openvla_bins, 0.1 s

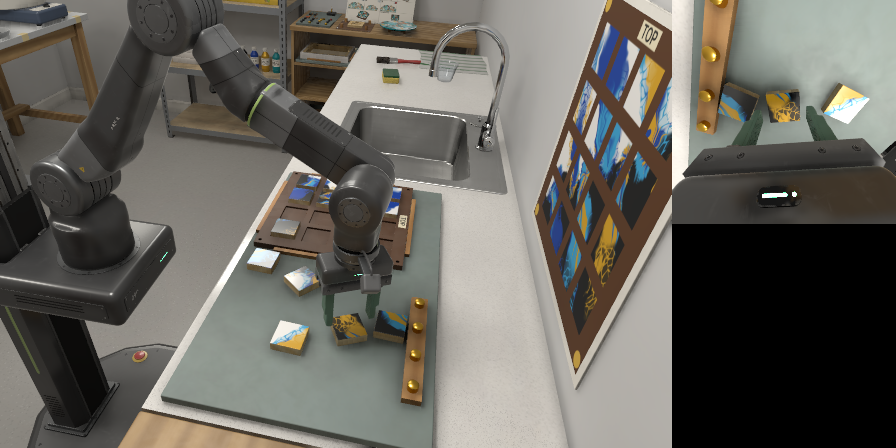R 23 148 792, -5 81 58, -96 12 -26, 63. Base. Camera 642, 5 -81 -58

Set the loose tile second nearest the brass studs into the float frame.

128 127 129 128 128 128 145 128 128 128
